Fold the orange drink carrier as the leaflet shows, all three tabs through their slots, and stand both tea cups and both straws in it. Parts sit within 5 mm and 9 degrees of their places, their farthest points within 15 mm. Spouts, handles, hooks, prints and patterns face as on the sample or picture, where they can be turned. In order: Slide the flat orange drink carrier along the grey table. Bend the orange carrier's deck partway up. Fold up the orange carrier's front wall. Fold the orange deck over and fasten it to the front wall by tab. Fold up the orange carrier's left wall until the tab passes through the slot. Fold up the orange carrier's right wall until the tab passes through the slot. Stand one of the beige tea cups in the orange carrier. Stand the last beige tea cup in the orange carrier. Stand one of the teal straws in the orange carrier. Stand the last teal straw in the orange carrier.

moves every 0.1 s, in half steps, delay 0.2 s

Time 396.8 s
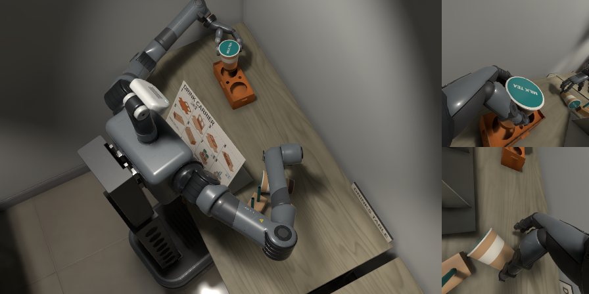C566 R544925413494593464506536593096t517488622i529603625m506607625r482607621e535845322 L494906542514551415401500483073t516499625i528408626m506411625r484413621e408886509

Li502505500m499509499
Li502505500m499509499
Li502505501m499509499
Li502505501m499509499
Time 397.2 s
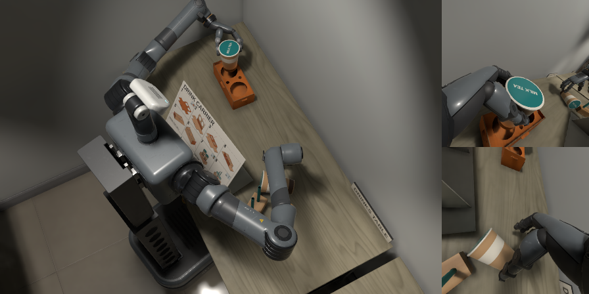C566 R544925413494593464506536593096t517488622i529603625m506607625r482607621e535845322 L494906542514551415401500483073t516499625i528408625m506411625r484413621e408886509

Li502505501m499509499r500501500
Li502505500m498509499
Li502505500m498509499
Li502505500m498509499
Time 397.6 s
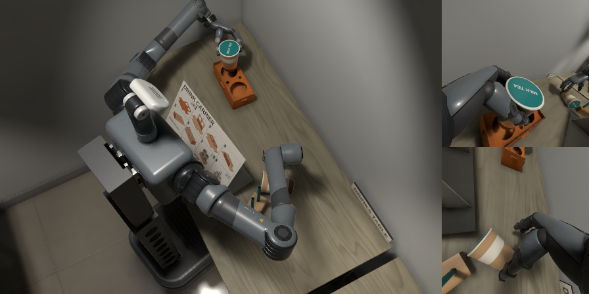C566 R544925413494593464506536593096t517488622i529603625m506607625r482607621e535845322 L494906542514551415401500483073t516499625i528408626m506411625r484413621e408886509

Li502505501m498509499
Li502505501m498509499
Li502505501m498509499
Li502505500m498509499
